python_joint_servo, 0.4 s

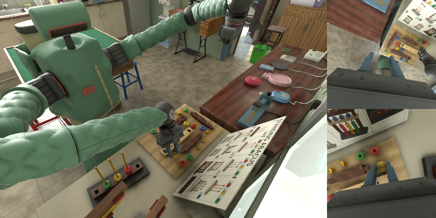R joints 116 28 -116 118 -98 74 108, 705 -36 46, 35 -13 -93, -32 -95 0, 27. L joints 124 54 -95 99 113 -108 48, 716 331 364, 0 0 -100, 0 -100 0, 44. Torso joints 450. Camera 877 -355 675, -41 58 -70, 81 58 0
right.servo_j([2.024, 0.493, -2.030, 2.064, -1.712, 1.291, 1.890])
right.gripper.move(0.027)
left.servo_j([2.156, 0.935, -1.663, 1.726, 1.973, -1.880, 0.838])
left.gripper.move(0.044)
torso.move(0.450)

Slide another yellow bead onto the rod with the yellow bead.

right.servo_j([2.146, 0.580, -1.974, 2.105, -1.581, 1.358, 1.800])
right.gripper.move(0.001)
